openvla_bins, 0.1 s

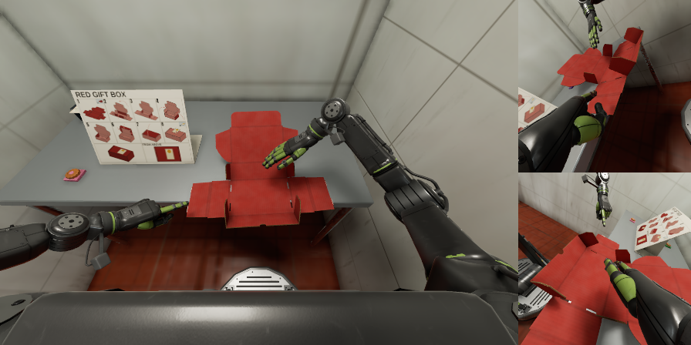R 126 -14 613, 8 74 67, -100 4 7, 30, tips 55 104 74, 26 144 96, 4 154 102, -18 145 98, -40 123 85. L -316 166 575, 12 48 87, -72 65 -26, 0, tips 31 -83 87, 26 -141 101, 5 -40 64, -10 -38 59, -21 -38 54. Base. Head 0 54. Camera 1407, 0 -59 -81

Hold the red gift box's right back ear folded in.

130 121 132 125 119 119 80 128 128 128 128 128 128 128 128 128 128 128 128 128 128 128 128 128 128 128 128 128 0 128 128 128 128 128 128 128 128 128 128 128 128 128 128 128 128 128 128 128 128
